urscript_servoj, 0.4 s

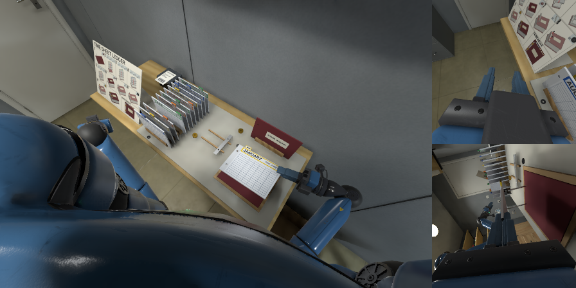R joints 31 -8 113 -95 111 15, 385 -155 143, 20 97 -16, -6 -16 -99, 4. L joints 55 0 135 0 -80 -15, 350 601 204, 47 67 -58, 70 -68 -21, 36. Torso joints 652. Base. Head 17 60. Camera 95 19 742, 48 14 -86, 29 -96 0
servoj([0.5385, -0.1399, 1.9786, -1.6497, 1.9331, 0.2554]) # right
rq_move(244) # right
servoj([0.9628, 0.0018, 2.3575, 0.0050, -1.4029, -0.2667]) # left
rq_move(156) # left
set_torso([0.652])
set_base([0.000, 0.000, 0.0000])
set_head([0.2905, 1.0415])

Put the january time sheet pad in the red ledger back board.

servoj([0.5373, -0.1409, 1.9620, -1.6608, 1.9334, 0.2366]) # right
rq_move(255) # right
set_base([0.000, 0.000, -0.0003])
